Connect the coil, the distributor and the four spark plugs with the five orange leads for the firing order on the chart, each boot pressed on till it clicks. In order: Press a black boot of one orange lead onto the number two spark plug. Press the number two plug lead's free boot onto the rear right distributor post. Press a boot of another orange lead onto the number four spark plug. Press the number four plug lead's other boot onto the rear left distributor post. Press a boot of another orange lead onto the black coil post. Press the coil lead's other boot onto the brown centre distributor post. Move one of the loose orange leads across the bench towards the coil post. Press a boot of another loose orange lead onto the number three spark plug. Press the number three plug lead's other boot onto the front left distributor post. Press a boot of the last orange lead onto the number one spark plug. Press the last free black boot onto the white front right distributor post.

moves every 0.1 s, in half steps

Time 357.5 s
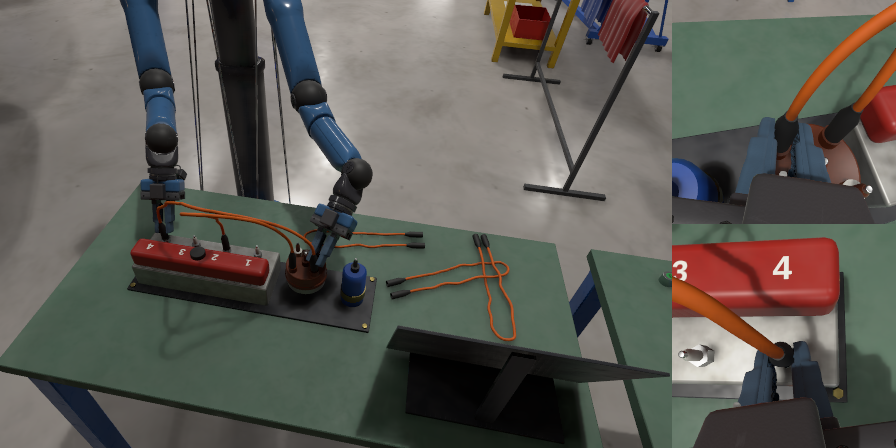C544 R395705448500582442400500501017e370661557 L491696417459558430414501551016e484653530

R499528502 L500528500
R499512502 L500514500
R499502502 L500504500
R499494502 L500494500
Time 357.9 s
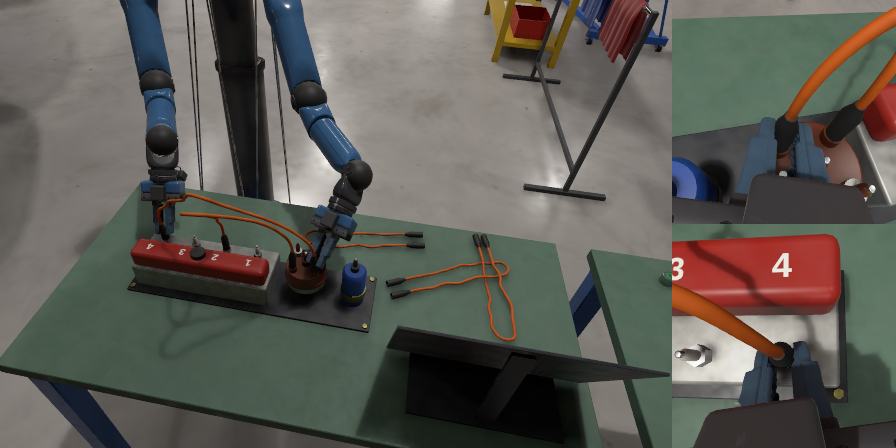C544 R395706448499582443400500501017e370661557 L491697417459559431414500551016e484654531

R499492502
L500492500501500498500
hold
hold
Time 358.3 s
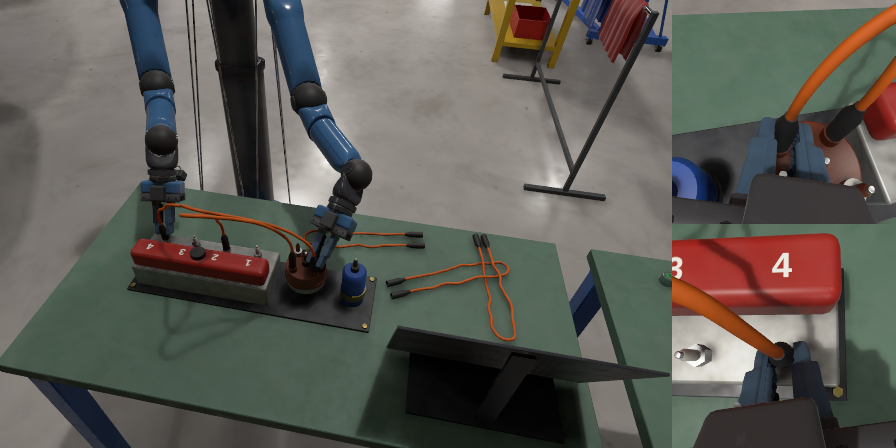C544 R395706448499583445400500501017e370661556 L491697417460561432414500551016e483654531

hold
hold
R501498503 L502498501
R501502503500500500510 L502502501498500499510
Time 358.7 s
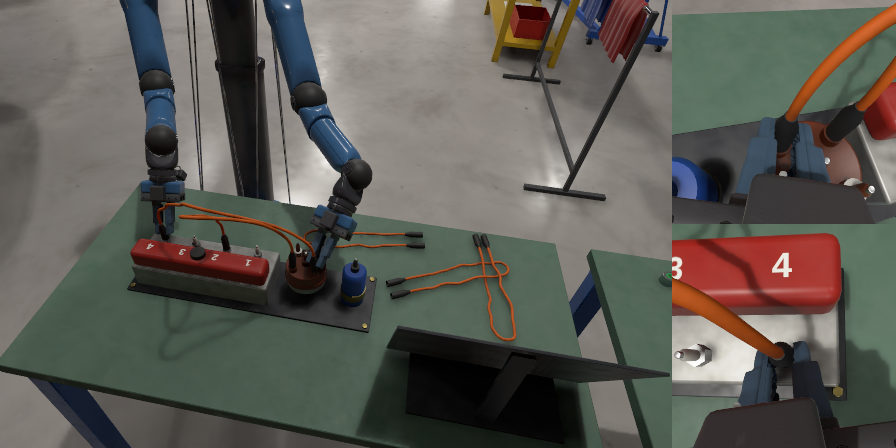C544 R395705448499583445400500501017e370661556 L491697417460561432414500551016e484653531

hold
R499504502 L500504500
hold
hold
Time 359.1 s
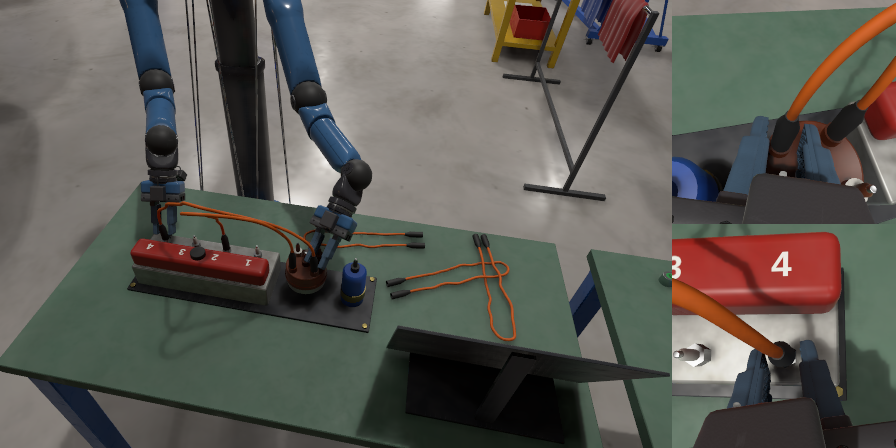C544 R395706448499583445400500501027e370661556 L491697417460561431414500551026e484653530

hold
R499498502 L500498504
R499494506 L503494508
R501488512 L507488514
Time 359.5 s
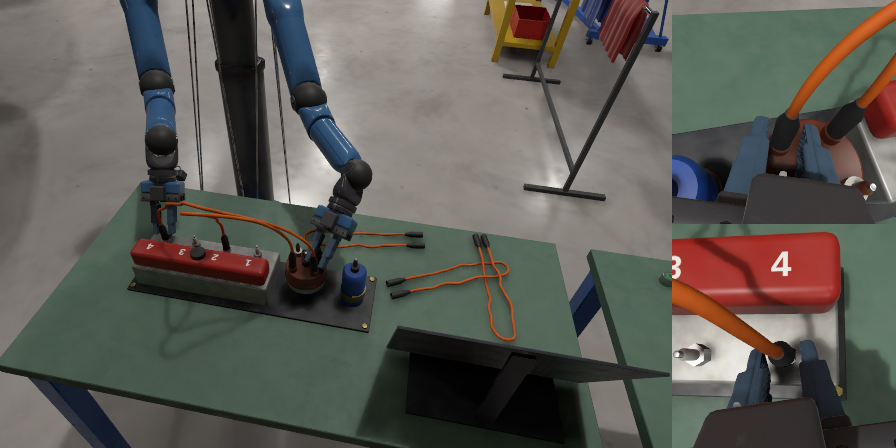C544 R395705448499584445400500501027e370661557 L492697418460561432414501551026e484654531

R503478519 L513480525
R503468528 L517476540500500500503
R505466544498500499500 L522472558499500502500
R505464557496500500505 L528470576499500502508
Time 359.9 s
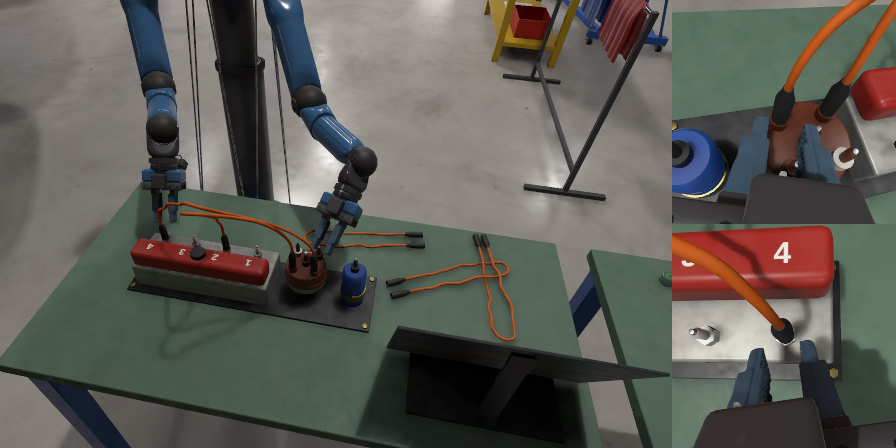C544 R395700455500583445400500501027e369665562 L496692426460561431414500551026e484660539

R503466563493500501500 L533470589
R502466560487500501510 L538474596502502501511
R496466553479500502500 L538478587
R491466544473500501500 L535482570
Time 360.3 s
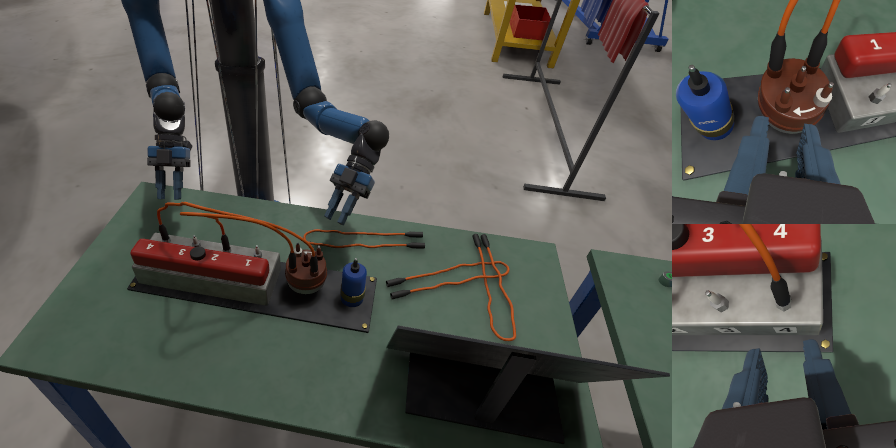C544 R395692468499577436400499501037e367672575 L503686446460561431414500551030e484667551

R489468535471500500500 L525488548503500499500
R489472526476500500500 L516494529
R491478516480500500500 L508496512501502498500
R493486510487500501500 L503498503
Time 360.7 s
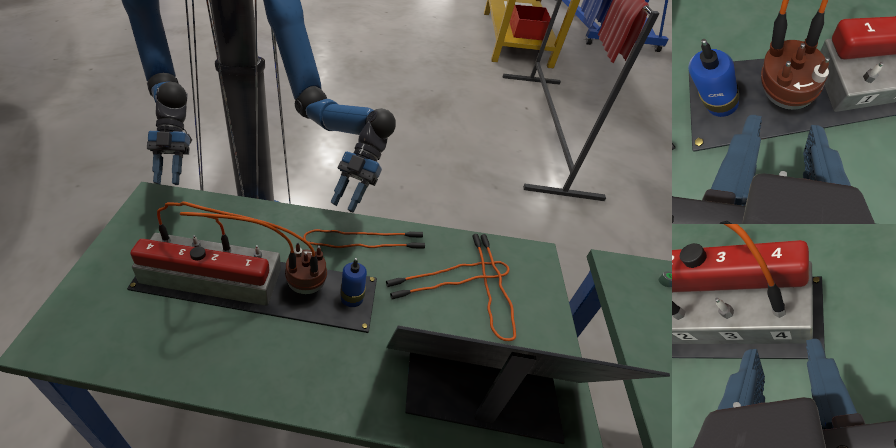C544 R393685474499564423400500501037e362677587 L507684454460562432414500551037e484669555

R496494505494500499500
hold
R500500500
hold
hold
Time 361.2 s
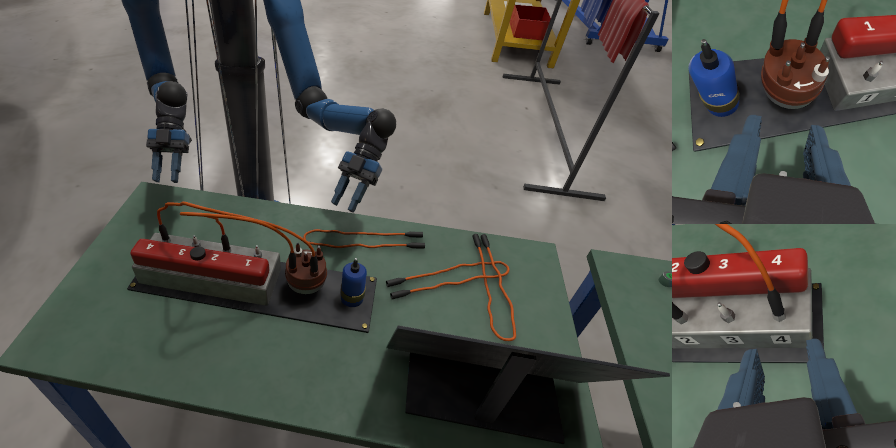C544 R393685475499562421400500501037e362677589 L508684454460562432414500551037e484669555

hold
hold
L501498498
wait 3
B500502501
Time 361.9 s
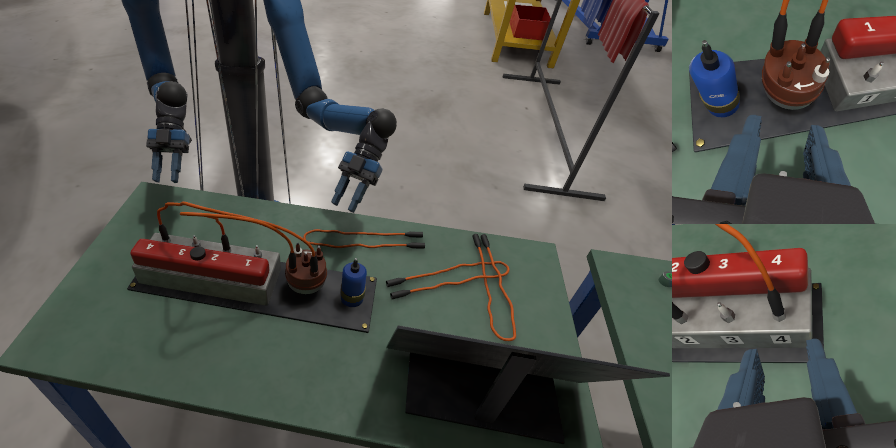C544 R393685475499562421400500501037e362677589 L508684454460562432414500551037e484669555

B501507502
B503514504
B505522506
B506530508
